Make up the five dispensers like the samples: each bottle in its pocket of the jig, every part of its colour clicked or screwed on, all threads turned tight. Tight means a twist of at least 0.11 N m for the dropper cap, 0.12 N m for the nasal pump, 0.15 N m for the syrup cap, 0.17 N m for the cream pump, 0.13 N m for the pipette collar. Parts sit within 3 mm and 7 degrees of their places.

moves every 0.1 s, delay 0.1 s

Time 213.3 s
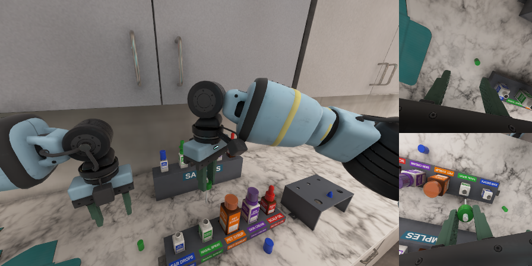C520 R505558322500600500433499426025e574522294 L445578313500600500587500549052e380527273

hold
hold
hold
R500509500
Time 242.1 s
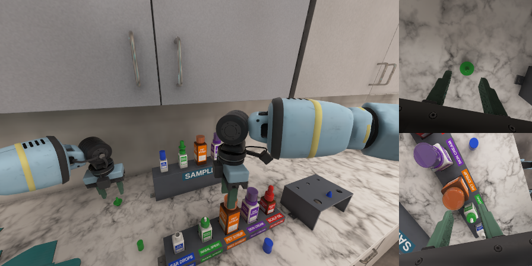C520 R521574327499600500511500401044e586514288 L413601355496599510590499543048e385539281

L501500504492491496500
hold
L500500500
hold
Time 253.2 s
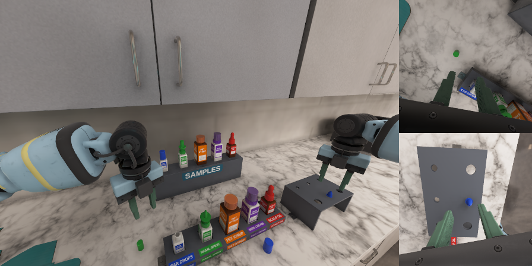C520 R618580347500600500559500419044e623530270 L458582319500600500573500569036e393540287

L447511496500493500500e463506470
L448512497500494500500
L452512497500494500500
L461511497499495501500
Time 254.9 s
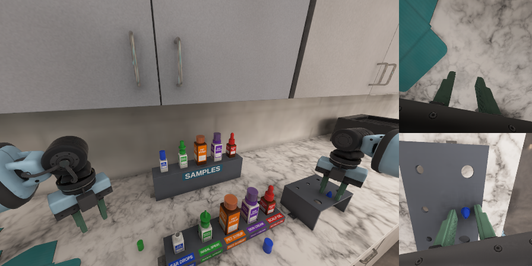C520 R619591345500600500559500419031e625535269 L426589317500600500562500578036e369547266

hold
R500500500500500500469
hold
hold
hold
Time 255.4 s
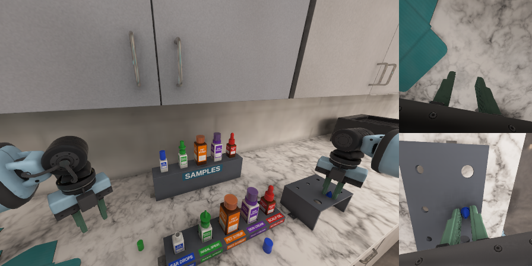C520 R619591345500600500559500419011e625535269 L426589317500600500562500578036e369547266

hold
hold
R499494500
R498483500
R491477498500499500500
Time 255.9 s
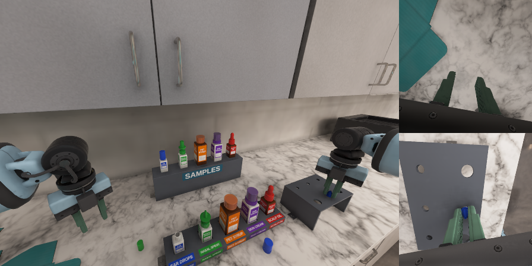C520 R619590345500600500559500419011e625535269 L426589317500600500562500578036e369547266

R481479495500498500500
R468483492500497500500
R457486489500497500500
R450487488500496500500e495488501
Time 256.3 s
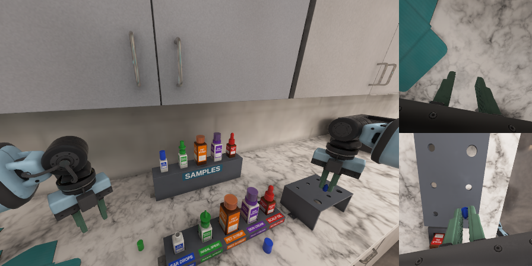C520 R608581343500600500561500421011e625531268 L426589317500600500562500578036e369547266

R448487487500496500500e492487504
R448487487499496500500e490489506
R448488487499496500500e487489509
R448488487500496501500e486489510
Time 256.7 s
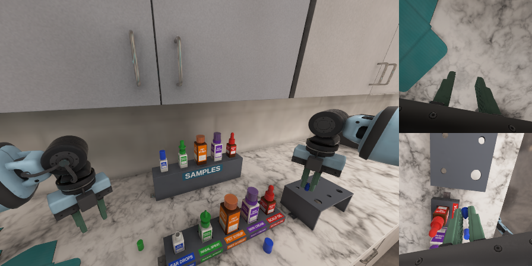C520 R586575338500600500566500425011e622526270 L426589317500600500562500578036e369547266

R448489487500496501500e483487511
R447489487500496501500
R447490488500496500500
R448491488500496500500
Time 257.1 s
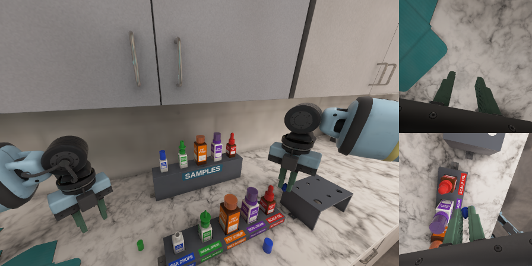C520 R563570332500600500570500429011e615521274 L426589317500600500562500578036e369547266

R447493487499496500500e472487514
R447497487499496500500
R447500487500496500500
R447502487500496501500
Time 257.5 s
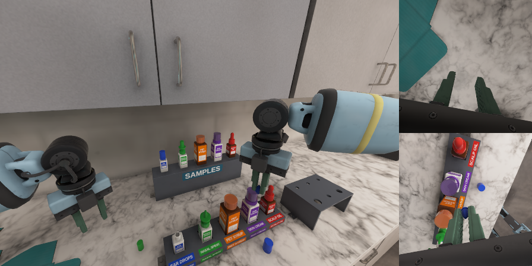C520 R540568327501600500575499433011e603516281 L426589317500600500562500578036e369547266

R447504487500496501500e464494514
R447506488500496500500e461495513
R447508488500496500500e461498512
R448512488500496501500e461501511
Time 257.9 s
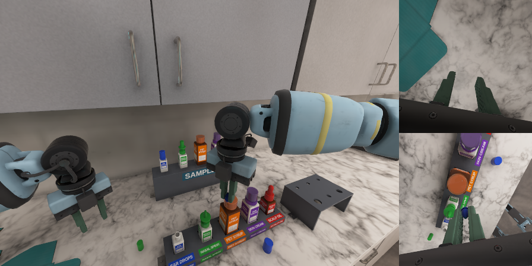C520 R517569322500600500578499438011e587514287 L426589317500600500562500578036e369546266

R450515488500496501500
R454521489500497500500
R457527490500497500500
R465529492501497501500
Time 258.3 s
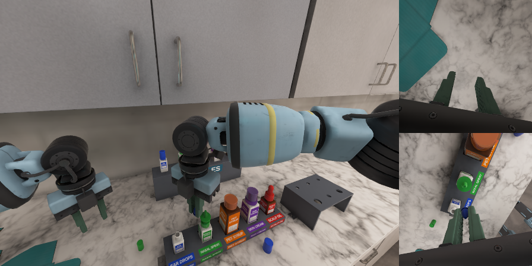C520 R493579317501600499582499443011e565517293 L426589317500600500562500578036e369547266

R475526494
R487517496500499501500e487505502
R495507498e494500500
R499501500e499500500
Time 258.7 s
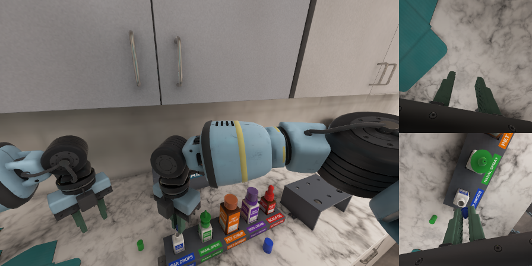C520 R486587315500600500583500444011e559521294 L426589317500600500562500578036e369547266

hold
hold
hold
R498508502
R495515504
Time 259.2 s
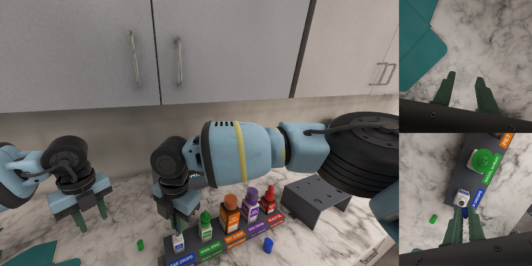C520 R486587315499600500583500444011e559521294 L426589317500600500562500578036e369547266

R495516504500500499500
R498512503
R500511500
R500510499
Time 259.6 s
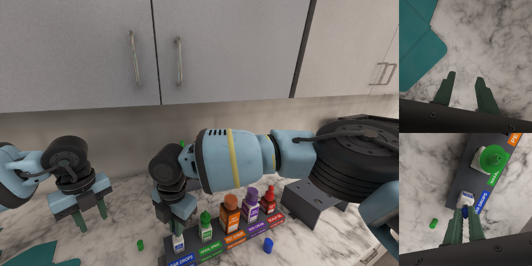C520 R484593317500600500583500444011e556524295 L426589317500600500562500578036e370547266

R500507500
hold
hold
hold
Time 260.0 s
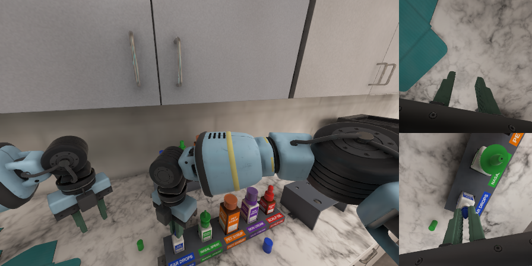C520 R484594317500600500583500444011e556525296 L426589317500600500562500578036e369547267

R500509499
R500512499
R500514499
R500515499
R499516499
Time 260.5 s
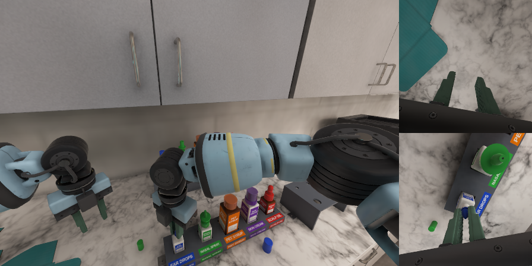C520 R484595317500600501583500444011e556526296 L426589317500600500562500578036e369547267

R500515499
R500516499
R500515499
R500511499
R500506499
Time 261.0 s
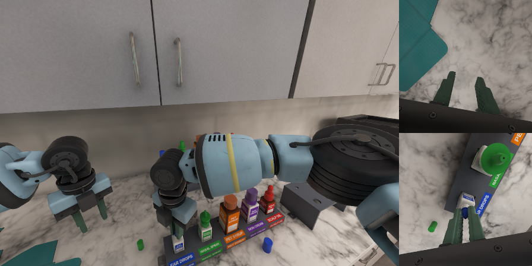C520 R484595317500600501583501444011e556526296 L426589317500600500562500578036e369547267

R500501499
R500497499e500497499
R500495499e499494498
R499494500
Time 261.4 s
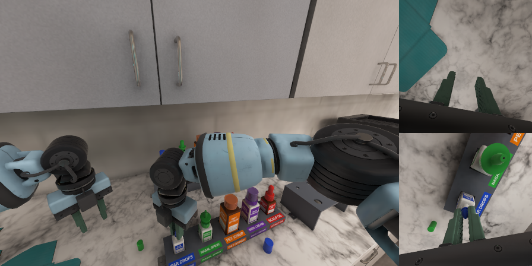C520 R484594317500600500583500444011e556525296 L426589317500600500562500578036e369547266

hold
hold
hold
R500503500
R500505500
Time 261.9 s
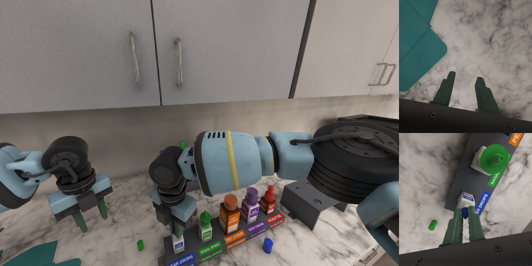C520 R484594317501600500583499444011e556525296 L426590317500600500562500578036e369547266

R500505499
hold
hold
hold
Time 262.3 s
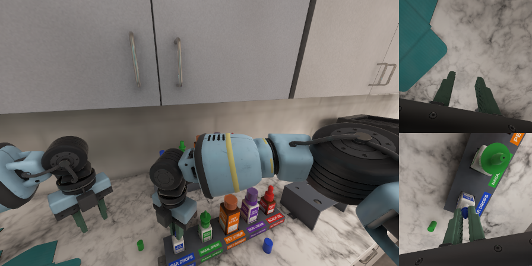C520 R484595317500600500583500444011e556525296 L426590317500600500562500578036e369547266

R500500500500500500531
hold
hold
hold
hold
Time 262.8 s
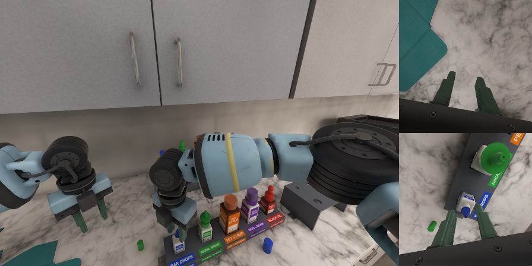C520 R484595317501600500583500444041e556525296 L426590317500600500562500578036e369547266

hold
R500494500
R501483500500499500500
R505474500500497500500 L506502500
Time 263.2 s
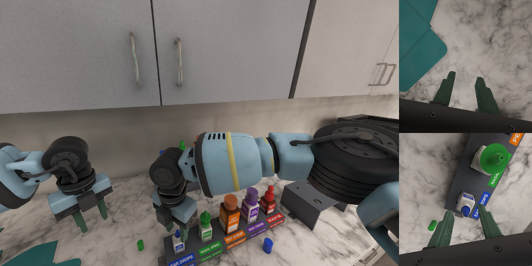C520 R484593317501600500583500444042e556525296 L426590317500600500562500578036e369547266

R512473500500493500500 L517506500
R521474501499487500500 L529512500
R531475501499481500500e530489495 L539517501
R538479501500477500500e537492494 L543520501e523504525
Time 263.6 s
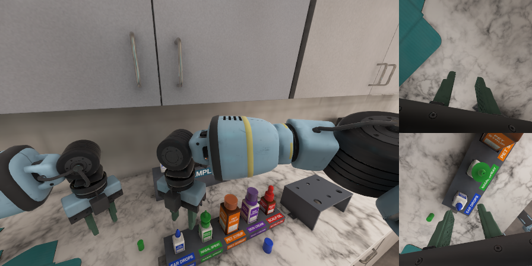C520 R491582317500600500590500457042e562520294 L434593317500600500562500578036e373547270

R542486500500474500500e540498495 L543521500
R546493500499471500500e544503494 L537519500
R549500500499469500500e547508492 L528517500
R553506501499468500500e549513490 L517511500
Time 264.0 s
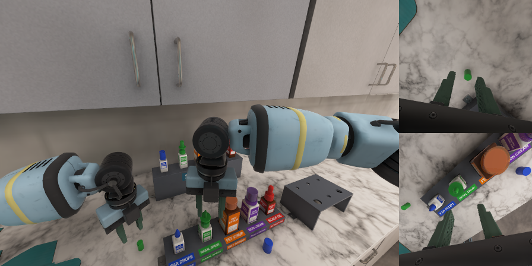C520 R510576317500600500600500496042e579518292 L451601317500600500562500578036e383549281

R554511501500466500500e549515487 L507504500
R555516500500465500500
R555519500499465500500 L500500500
R555521500499465500500
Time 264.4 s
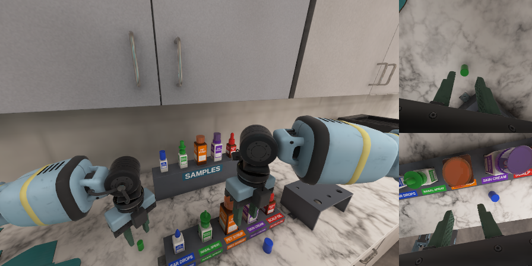C520 R534582317500600500589500545042e601525286 L454603317500600500562500578036e386551283

R554521501500466500500e541519475
R550520501500468500500e535516475
R543518500500472499500e529513477
R534515500500478499500
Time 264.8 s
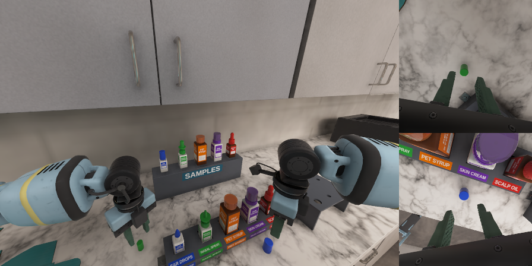C520 R556591317499600500558501581042e619534276 L454603317500600500562500578036e386551283

R524511501500485500500
R514507501500491500500
R506503500
hold
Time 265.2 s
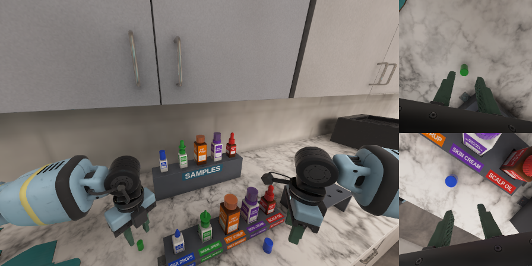C520 R566595317500600500541500591042e626538269 L454603317500600500562500578036e386551283

hold
L499513499
L499524498
L499527499
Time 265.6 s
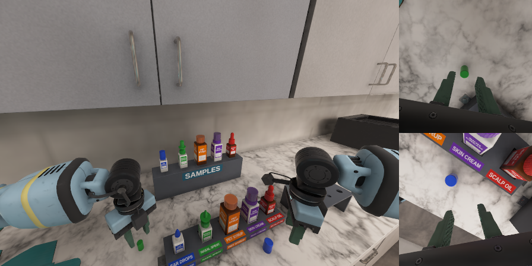C520 R566595316500600500541500591042e626538269 L454607317500600500562500578036e386552283

L499522500
L500514500
hold
hold
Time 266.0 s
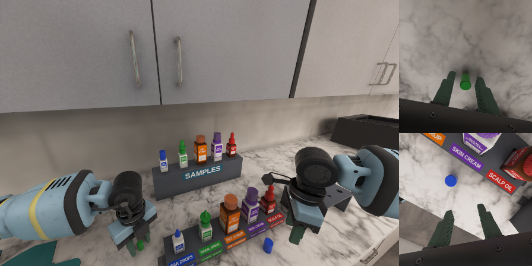C520 R566595316500600500541500591042e626538269 L454614317500600500562500578036e385556283

hold
L500500500500500500465
hold
hold
hold
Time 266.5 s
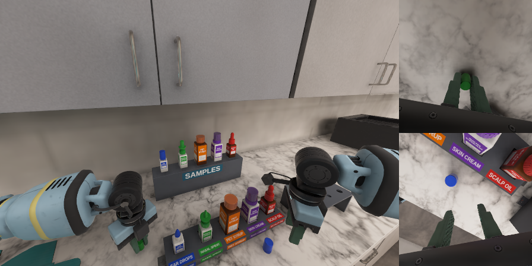C520 R566595316500600500541500591042e626538269 L454614317500600500562500578016e385556283

hold
hold
L501494500
L504483500
L512472501
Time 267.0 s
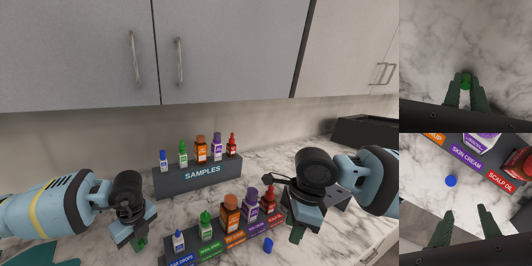C520 R566595316500600500541500591042e626538269 L454613317500600500562500578016e386556283

L522465502
L530462504
L534462505
L536463504e531478516
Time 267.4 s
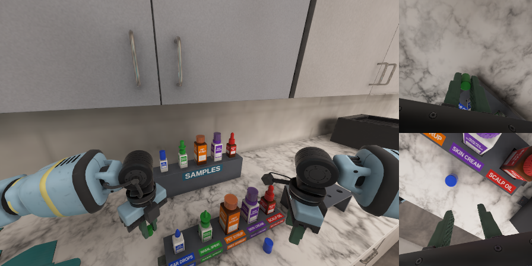C520 R566595316500600500541500591042e626538269 L464597318500600500562500578016e392550288

L537464504e535476515
L540467504
L544474505
L546480505
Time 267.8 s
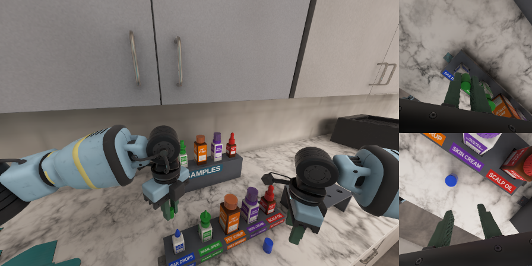C520 R566595316500600500541500591042e626538269 L481583320500600500562500578016e408540294

L546484506
L541488505500500499500
L532493504
L520497502
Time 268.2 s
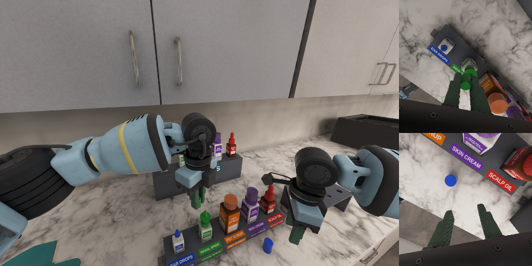C520 R566595316500600500541500591042e626538269 L499576323500600499562500579016e426536298

L508499501
hold
hold
L500509500
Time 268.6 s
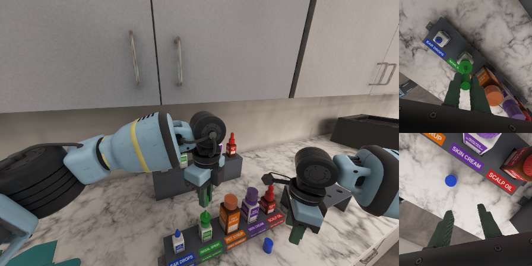C520 R566595316500600500541500591042e626538269 L503576323500600500562500579016e432535299

L500518501
R500500500 L500519501
L499514500
L500512499
